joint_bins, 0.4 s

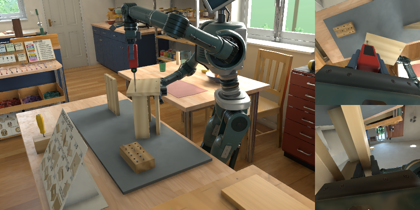R joints 24 34 -55 97 -45 42 83, 375 29 189, 0 100 0, -100 0 0, 18. L joints 122 35 -101 87 -67 99 53, 476 175 452, 3 3 -100, 2 -100 -3, 42. Torso joints 471. Base. Camera 315 1537 737, 4 -93 -37, -100 -2 -5

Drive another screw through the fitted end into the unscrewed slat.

128 128 128 128 128 128 128 0 126 128 127 129 127 126 129 74 128 128 128 128
